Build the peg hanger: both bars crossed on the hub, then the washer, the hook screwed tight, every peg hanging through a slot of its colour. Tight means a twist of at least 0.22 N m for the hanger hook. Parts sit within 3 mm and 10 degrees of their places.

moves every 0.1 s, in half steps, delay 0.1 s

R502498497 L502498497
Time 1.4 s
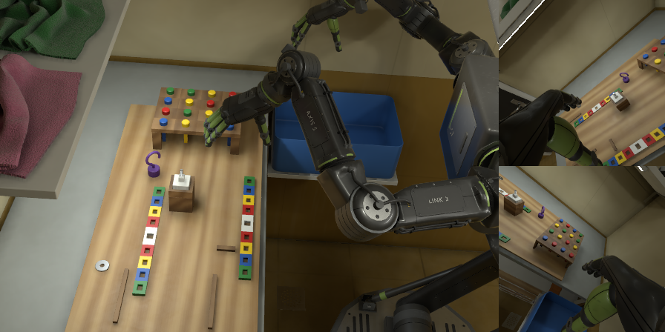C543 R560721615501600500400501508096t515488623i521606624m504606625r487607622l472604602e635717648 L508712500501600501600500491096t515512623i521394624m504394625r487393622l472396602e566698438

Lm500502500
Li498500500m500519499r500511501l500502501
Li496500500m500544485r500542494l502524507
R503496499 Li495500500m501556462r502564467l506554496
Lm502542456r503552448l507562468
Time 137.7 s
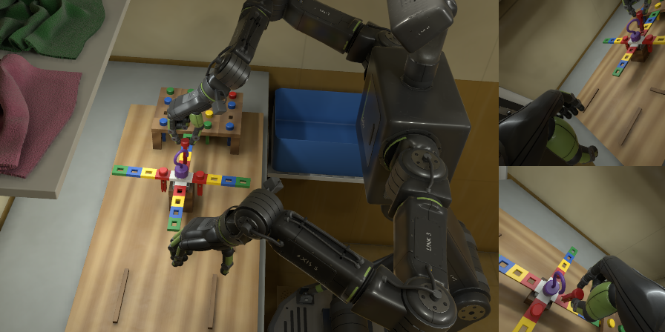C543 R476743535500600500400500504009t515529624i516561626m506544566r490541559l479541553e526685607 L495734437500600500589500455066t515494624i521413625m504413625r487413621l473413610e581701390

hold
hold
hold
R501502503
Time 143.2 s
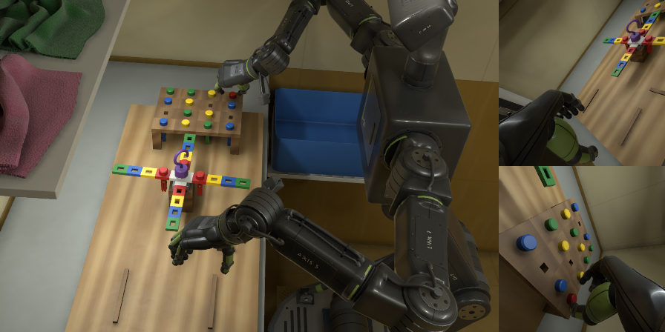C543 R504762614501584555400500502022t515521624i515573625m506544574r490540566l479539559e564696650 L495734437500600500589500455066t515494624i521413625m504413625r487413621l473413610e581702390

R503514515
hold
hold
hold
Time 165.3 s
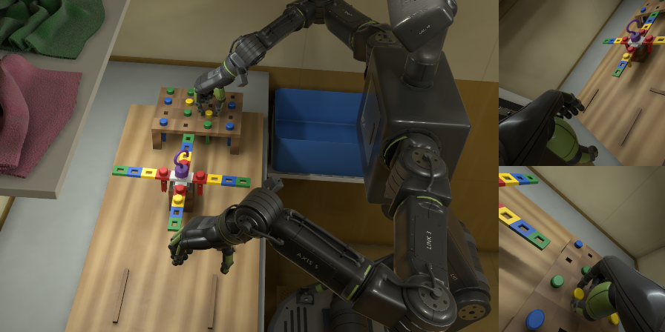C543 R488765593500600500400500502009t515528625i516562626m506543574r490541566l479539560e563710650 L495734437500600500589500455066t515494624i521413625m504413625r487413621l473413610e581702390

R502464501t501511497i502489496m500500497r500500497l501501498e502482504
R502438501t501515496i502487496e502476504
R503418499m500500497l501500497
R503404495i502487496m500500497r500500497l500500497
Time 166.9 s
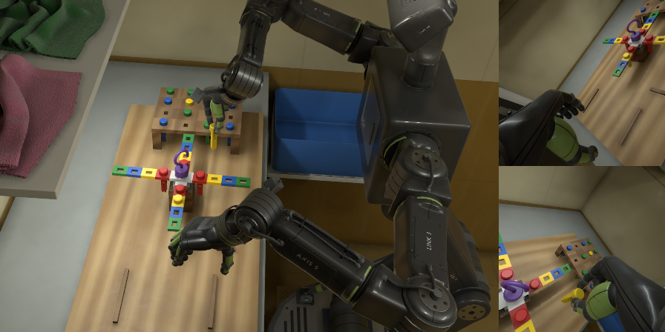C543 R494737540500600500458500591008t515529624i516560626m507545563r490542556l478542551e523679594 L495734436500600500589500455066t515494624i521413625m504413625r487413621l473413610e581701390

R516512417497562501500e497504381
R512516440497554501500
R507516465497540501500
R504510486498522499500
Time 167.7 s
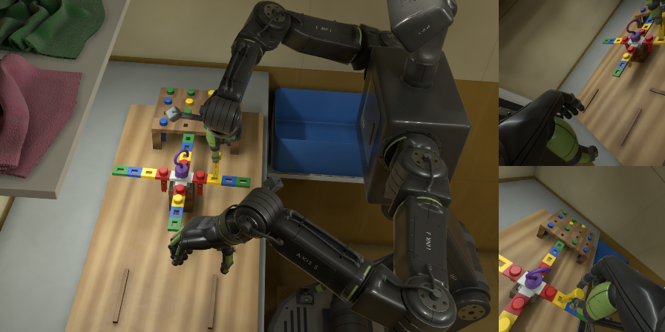C543 R497741522500600500507500600008t515529624i516560626m507545563r490542556l478542551e522681565 L495734437500600500589500455066t515494624i521413625m504413625r487413621l473413610e581701390

R498502503
R495506504
R497506505
R501506505e501498494
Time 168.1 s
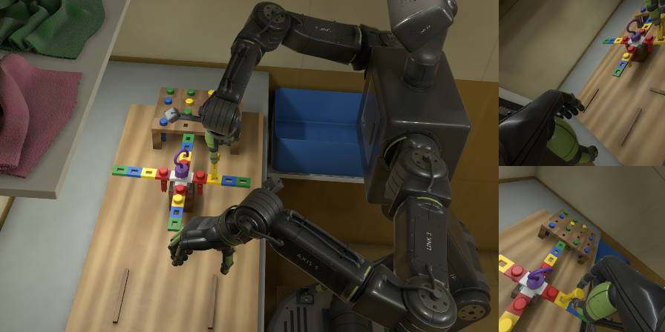C543 R496742523500600500506500600008t515529624i516560626m507545563r490542556l478542551e522681565 L495734437500600500589500455066t515494624i521413625m504413625r487413621l473413610e581701390

R506508506
R505506503500500500500
R503506502t503513496r500501499e495518497
R502506501
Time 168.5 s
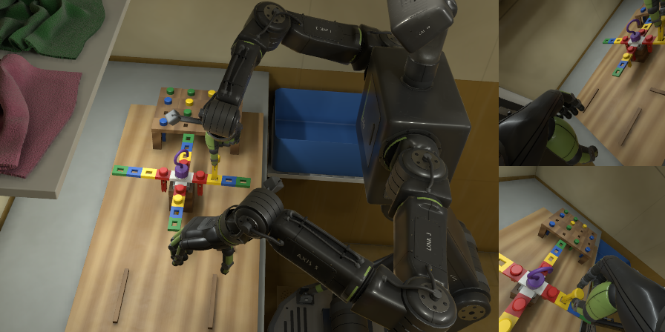C543 R496744523500600500506500600008t515529624i516560626m507545563r490542556l478542551e522681565 L495734437500600500589500455066t515494624i521413625m504413625r487413621l473413610e581702390

R501506503
hold
R503500502
hold
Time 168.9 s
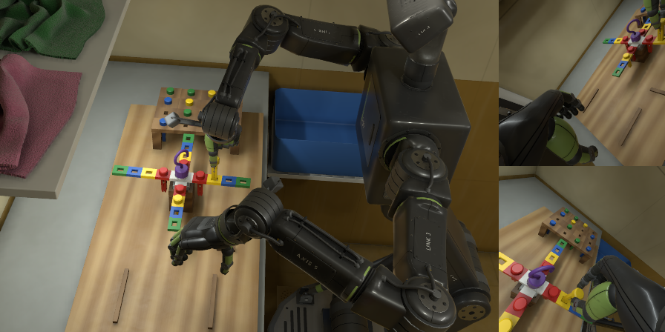C543 R496745523500600500507500600008t516529624i516561626m507545563r490543556l478542551e521683566 L495734437500600500589500455066t515494624i521413625m504413625r487413621l473413610e581702390

hold
Rt501513497
hold
R502498504
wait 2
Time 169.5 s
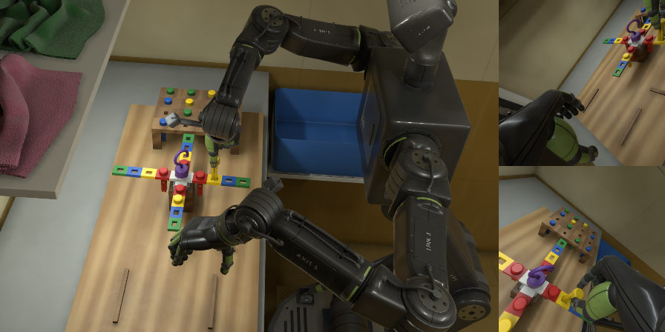C543 R496745523500600500506500600008t516529624i516561626m507545563r490543556l478542551e521683566 L495734437500600500589500455066t515494624i521413625m504413625r487413621l473413610e581702390

hold
hold
hold
R503512502
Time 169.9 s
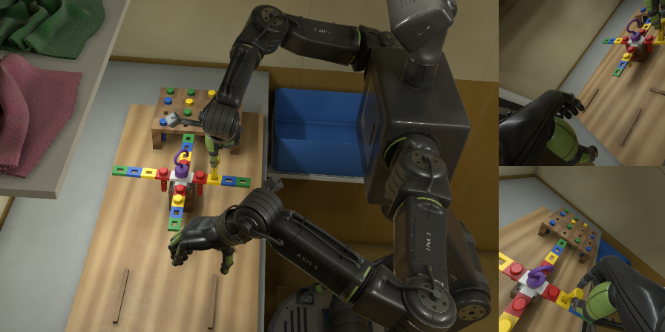C543 R496745523500600500506500600008t516529624i516561626m507545563r490543556l478542551e521683566 L495734437500600500589500455066t515494624i521413625m504413625r487413621l473413610e581702390

R503528502e492532498
R502544501e490544497
R502550501t500513496e491548495
R503542499e495542497
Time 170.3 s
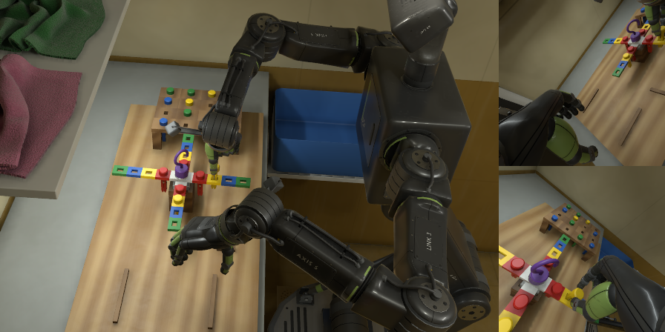C543 R496754523500600500507500600008t516529624i516561626m507545563r490543556l478542551e520691566 L495734437500600500589500455066t515494624i521413625m504413625r487413621l473413610e581701390

R504528500498500499500e496536500
R503512502e498516499
R502504504500500500500e499508497
Re500502496
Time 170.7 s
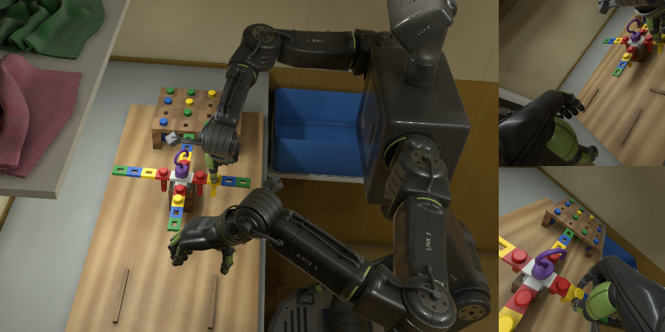C543 R496758523501600500507500600008t515529624i516561626m507545563r490543556l478542551e519696566 L495734437500600500589500455066t515494624i521413625m504413625r487413621l473413610e581701390

hold
Rt500510498i501490497
R503496502t500503499i500496499
Rt500499500i500501500
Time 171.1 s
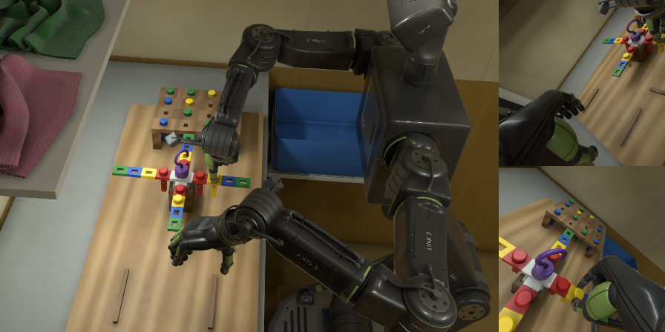C543 R496758523501600500507500600009t515529624i516561626m507545563r490543556l478542551e519696566 L495734437500600500589500455066t515494624i521413625m504413625r487413621l473413610e581701390

R503494502t500497500i500503500
R502492501t500495500i500505500
R502480504t500490500i500512500m500499505r500498504l501498502e502484497
R502466508t500494500i500509500m500499504r500499504l501497503e504466500
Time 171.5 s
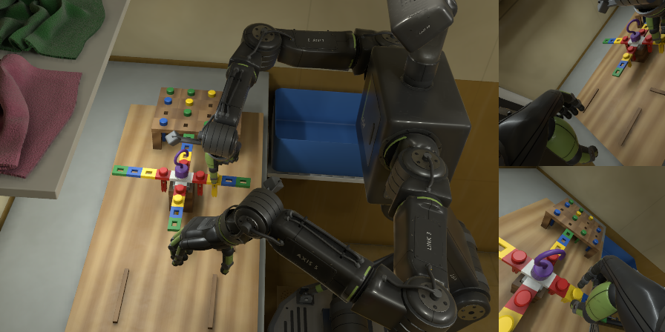C543 R496757523501600500507500600015t515525624i516565626m507545563r490543556l478542551e519695566 L495734437500600500589500455066t515494624i521413625m504413625r487413621l473413610e581701390

R499456525500494500500t500498500m500498508r500498507l500498506
R495458545500486500500i499501500m500500506l500499504e503460539
R485478574500474500500m499500506r500500504e508446562
R476498597500466500500r500500502l501500502e514440575
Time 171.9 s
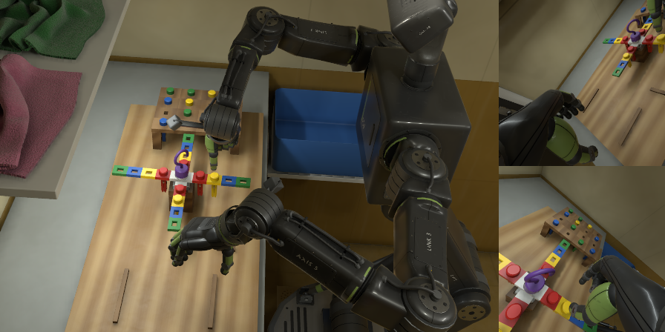C543 R494749532500600500496500600022t515521624i515573626m507543572r490540563l478539557e520684575 L495734437500600500589500455066t515494624i521413625m504413625r487413621l473413610e581701390

R473506607501464498500m500500502r500500502e516458588
R473508607501464498500r500500502l500500502e517480595
R474510605500462500500r500500502e522490598
R475510608500462500500l500500501
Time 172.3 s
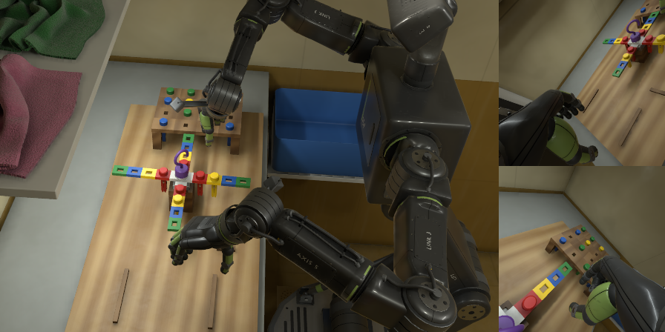C543 R488751555501600500468501595022t515521624i515573626m507543574r490541566l478539559e524678597 L495734437500600500589500455066t515494624i521413625m504413625r487413621l473413610e581701390

R476508606500462500500
R476508606500464500500
R476510606502464501500
R474510605502462501500
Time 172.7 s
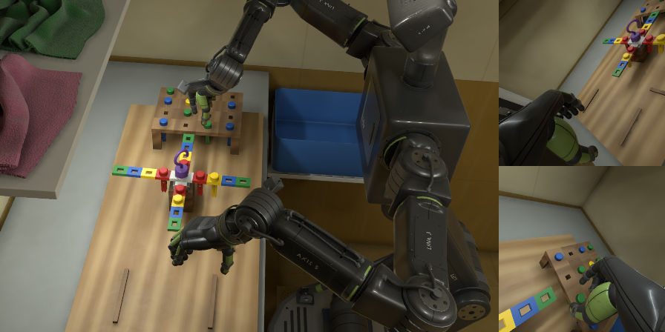C543 R482753576501600500446501584022t515521624i515573626m507543574r490540566l479539559e531678614 L495734437500600500589500455066t515494624i521413625m504413625r487413621l473413610e581701390

R474508605500462500500
R475510603500464500500
R480518588500464500500e554540566
R483526566500466500500e543544550
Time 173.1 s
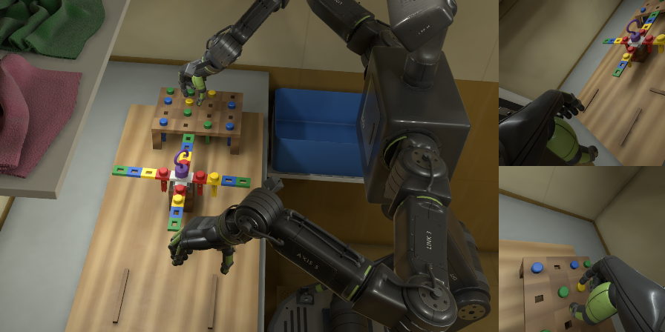C543 R476756598501600500425501566022t515521624i515573626m507543574r490540566l479539559e544683633 L495734437500600500589500455066t515494624i521413625m504413625r487413621l473413610e581702390

R489532540501474503500e525532528
R494532515501482503500
R499520502
R501504498500498500500
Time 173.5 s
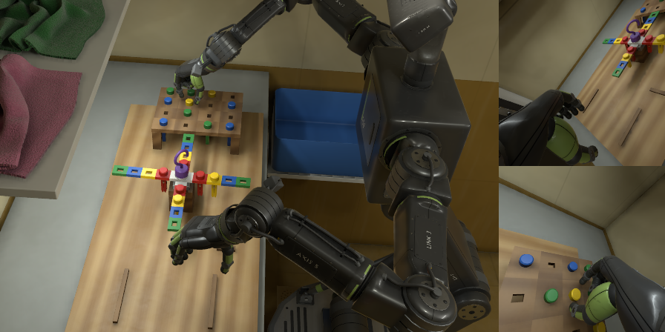C543 R474763605500600500414500552022t515521624i515573626m507543574r490540566l479539559e550690640 L495734437500600500589500455066t515494624i521413625m504413625r487413621l473413610e581702390

R503498499
hold
Rt500505500i500493500
R504502500
R504506500t500505500i500492500
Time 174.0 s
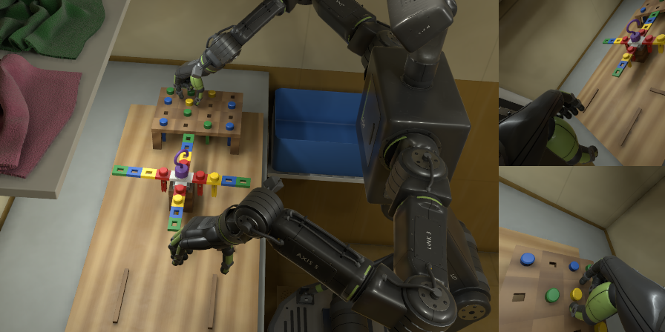C543 R474763605500600500414500551018t515523624i515570626m507543574r490540566l479539559e550690640 L495734437500600500589500455066t515494624i521413625m504413625r487413621l473413610e581702390

R503506499t500504500i501492500
Rt500504500i501493500
R502498501t500504500i501492499
Rt499500500i500496499
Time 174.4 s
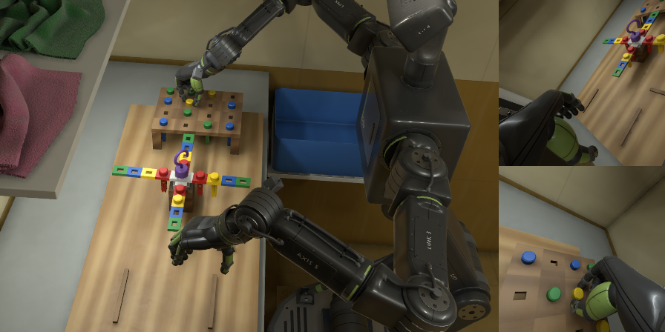C543 R474765605500600500414500552010t515528625i515562626m507543574r490540566l479539559e550691640 L495734437500600500589500455066t515494624i521413625m504413625r487413621l473413610e581702390

Rt500505499i501492498r500500499
R502496501t501510497i502488496m500500497r500500497l501501498
R502482501t501514496i502485495
R502464501m500500497r500500497l501500497
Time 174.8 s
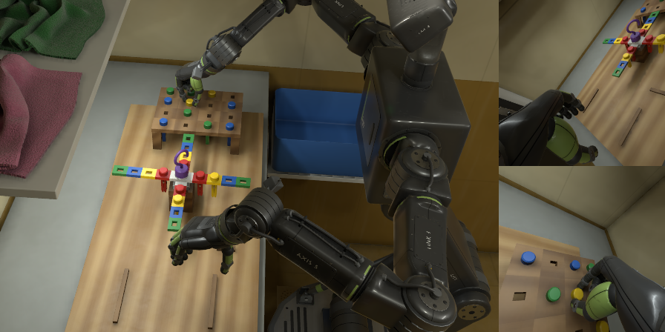C543 R474765605500600500414500552009t515528625i516560626m507543573r490541565l479539559e550691640 L495734437500600500589500455066t515494624i521413625m504413625r487413621l473413610e581702390

R502438501t501515496m500500497r500500497l500500498
R502416501t501514496m500500497r500500497l500500498
R500404496m500500497r500500497l500500498e511460497
R497404485500498500500
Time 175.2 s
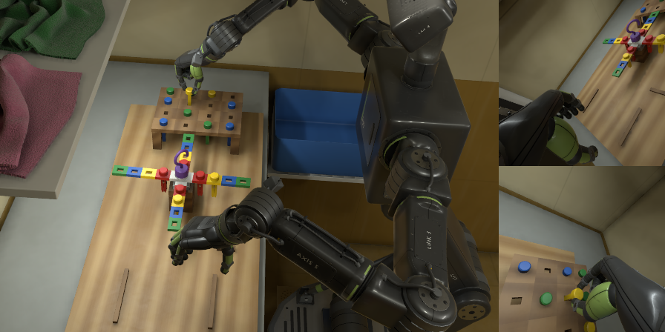C543 R474750605500600500414500551008t515529624i515560626m507544569r490540561l479540556e553685641 L495734437500600500589500455066t515494624i521413625m504413625r487413621l473413610e581702390

R493418457500484500500m500500497r500501497l500501498
R486442428500468500500
R482470407500460500500m500500497r500501497l500501498
R481492397500456500500e458488460
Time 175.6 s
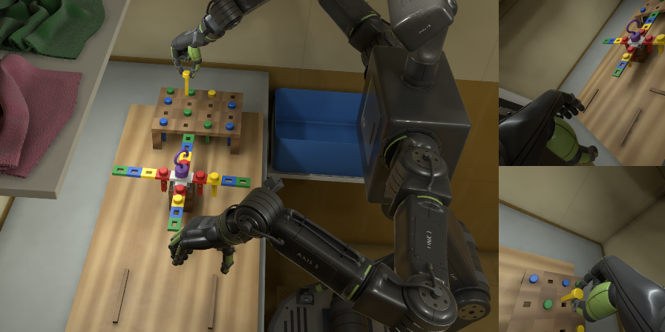C543 R472735596500600499409500541008t515529624i515560626m507544566r490541558l479540553e551680638 L495734437500600500589500455066t515494624i521413625m504413625r487413621l473413610e581701390

R480504394500454500500m500501498r499501498l500501498e456490456
R479506396500454500500e455496454
R480506394500450500500e455504454
R479504396499446502500e456510452
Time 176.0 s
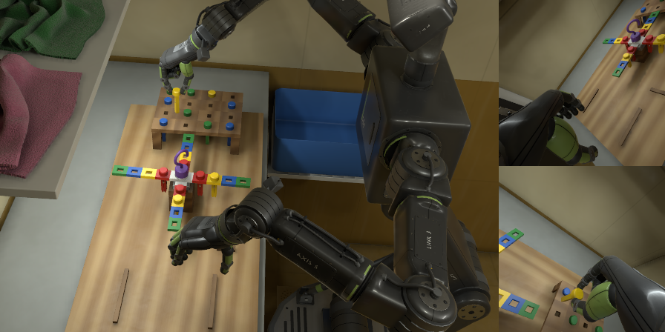C543 R467735572500600500400500508009t515529624i515560626m507545564r490542556l478541551e542678629 L495734437500600500589500455066t515494624i521413625m504413625r487413621l473413610e581701390

R477502395499440502500e457514450
R477502395500436500500e456520447
R477500395498434499500e452528438
R475498398497434501500e454536435
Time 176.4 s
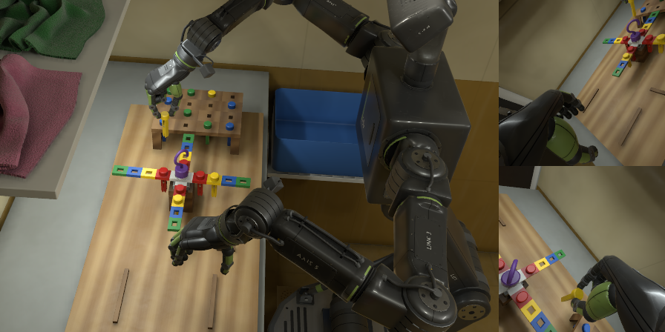C543 R462736549500600501407501464009t515529624i515560626m507545564r490542556l478542551e532680617 L495734437500600500589500455066t515494624i521413625m504413625r487413621l473413610e581701390

R478500409499436502500e458542432
R484502424499442502500e463542432
R491514451500456500500
R496522479499472502500
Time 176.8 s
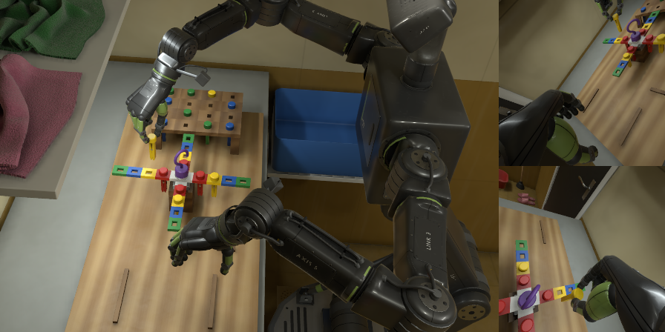C543 R457737526500600500437500422009t515529624i515560626m507545564r490542556l478542551e522690600 L495734436500600500589500455066t515494624i521413625m504413625r487413621l473413610e581702390

R500516496499486502500
R502504501
hold
hold
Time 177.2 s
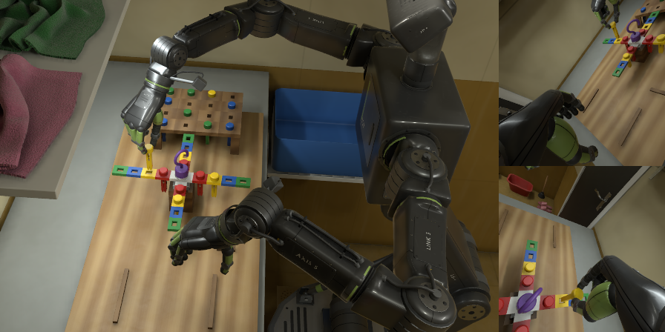C543 R456740525500600500444500417009t515529624i515560626m507545564r490542556l478542551e521693599 L495734437500600500589500455066t515494624i521413625m504413625r487413621l473413610e581702390

hold
R501502503500506500500
R501506505500510500500
R500508507499510502500
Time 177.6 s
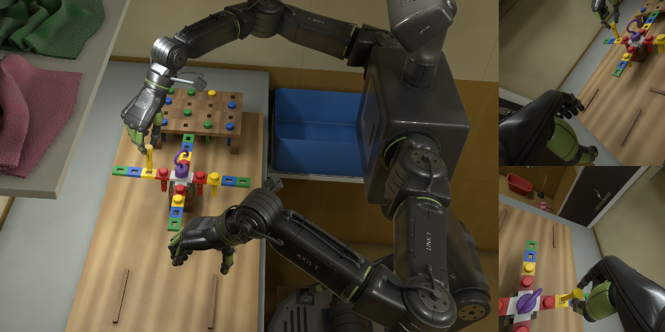C543 R456741525500600500442500419009t515529624i515560626m507545564r490542556l478542551e522693599 L495734437500600500589500455066t515494624i521413625m504413625r487413621l473413610e581702390

R497508505499506502500
R498508503
R499508502
R502508501
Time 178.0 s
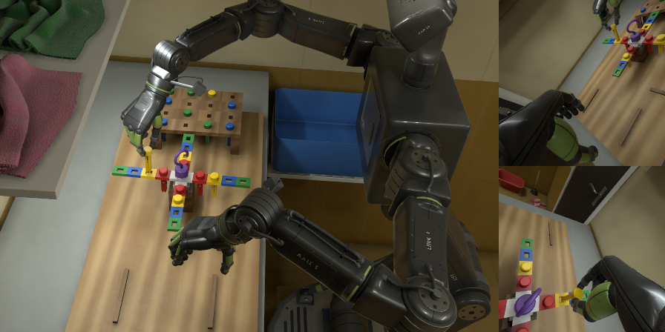C543 R455743525500600500439499421009t515529624i515560626m507545564r490542556l478542551e522694599 L495734437500600500589500455066t515494624i521413625m504413625r487413621l473413610e581702390

R503506502
R503506502
hold
hold
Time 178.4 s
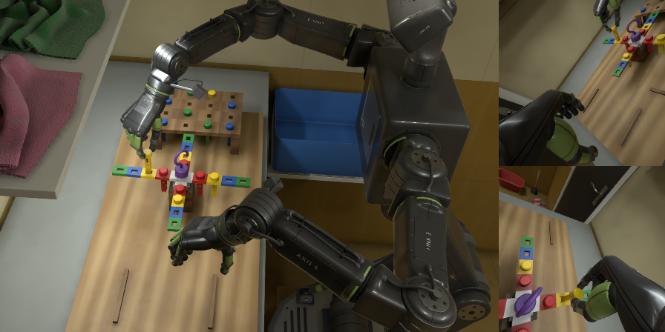C543 R455745525500600500439499421009t515529624i515560626m507545564r490542556l478542551e521694600 L495734437500600500589500455066t515494624i521413625m504413625r487413621l473413610e581702390

hold
R503512502
R504528500
R504544500
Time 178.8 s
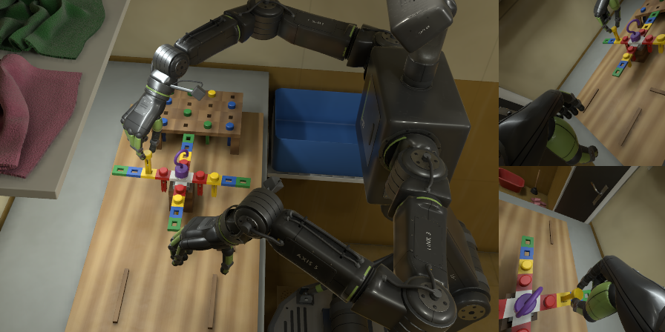C543 R455747525500600500439499421009t515529624i515560626m507545564r490542556l478542551e521696600 L495734437500600500589500455066t515494624i521413625m504413625r487413621l473413610e581702390

R503548499e497518494
R503542502
R503526502
R503514502
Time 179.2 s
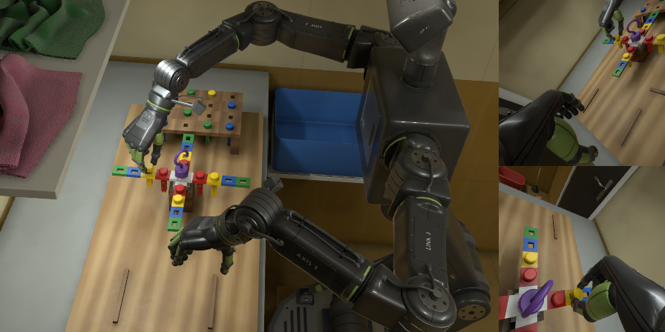C543 R455757525500600500439500421009t515529624i515560626m507545564r490542556l478542551e521700599 L495734437500600500589500455066t515494624i521413625m504413625r487413621l473413610e581702390

hold
hold
hold
R502496501t501507498i501493498
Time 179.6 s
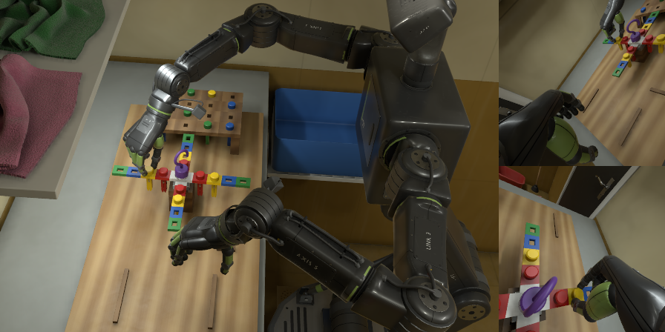C543 R455758525499600500439500421009t515529624i515560626m507545564r490542556l478542551e521700599 L495734437500600500589500455066t515494624i521413625m504413625r487413621l473413610e581702390

R502494501t501500500i500499500
Rt500498500i500502500
R503492502t500496500i500504500
R503480506t500491500i500513499m500500502r500499502l500499501
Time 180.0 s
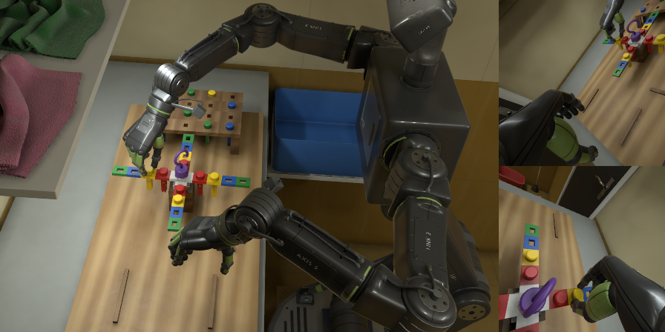C543 R455757525500600500439500421012t515526624i515562626m507545564r490542556l478542551e521700599 L495734437500600500589500455066t515494624i521413625m504413625r487413621l473413610e581702390

R501468514498502499500t500491500m500499505r501497503l500500503
R507458532498504499500t500497500i499508500m500499504r500499506l500499503
R514454552500508500500t500501500i500502500m499500506l501498506
R527474573500514500500i500499500m499500506r500500503
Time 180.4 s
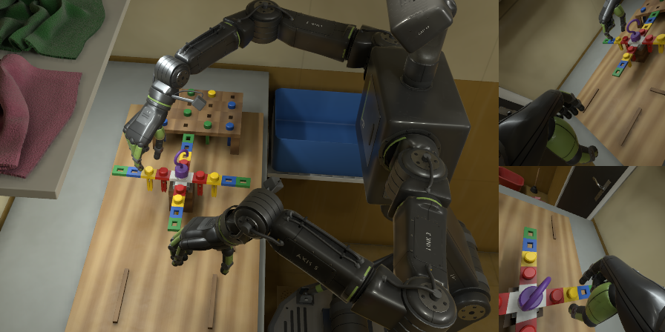C543 R456750529500600499437499422024t515519624i515573626m507544568r490540560l478541554e523696605 L495734436500600500589500455066t515494624i521413625m504413625r487413621l473413610e581702390

R541500590501520498500r500500502l500500503e541480581
R545514598501522498500r500500502l500500502e547484582
R544512597500522500500m500500502r500500502e550490577
R545514595500522500500r500500502e556500576
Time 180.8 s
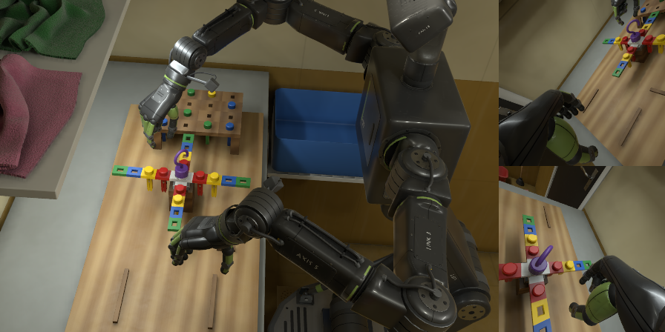C543 R463750546500600500428500431022t515521624i515573625m506544573r490540563l478540558e530693619 L495734437500600500589500455066t515494624i521413625m504413625r487413621l473413610e581702390

R542514596500522500500r500500502l501500501e559502571
R541514597501524498500e562504565
R539514596501526498500e563506559
R538514598500530500500e564508553
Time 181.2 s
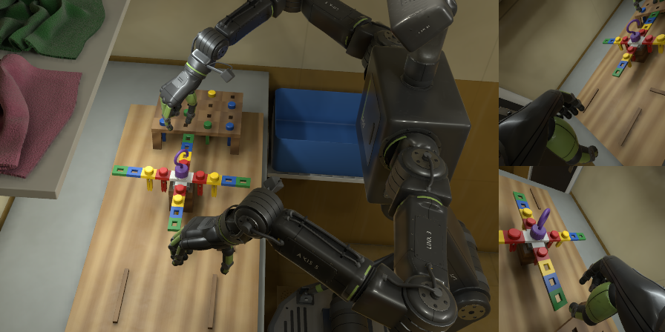C543 R471753567500600500417500444022t515521624i515573625m506544574r490540566l479539560e543693635 L495734437500600500589500455066t515494624i521413625m504413625r487413621l473413610e581701390

R537514597500532500500e568512550
R537512597500534500500e566514542
R534512598500536500500e568514539
R534512598501536498500e566516533
